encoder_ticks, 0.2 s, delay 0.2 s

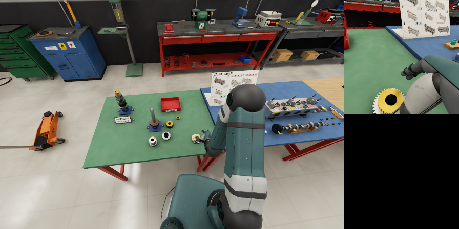R joints -13 46 144 -57 47, 454 128 67, 21 50 -84, 92 -38 0, 96, tips 15 -11 123, 21 103 125, 4 105 125. Torso joints 696. Base. Camera 12 195 842, 59 19 -79, 30 -95 0
1898,2569,3683,1395,2582,96,15,-11,123,21,103,125,4,105,125,696,0,0,2048

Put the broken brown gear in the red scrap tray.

1782,2529,3622,1507,2564,87,15,-5,124,21,100,126,4,99,125,696,0,0,2048
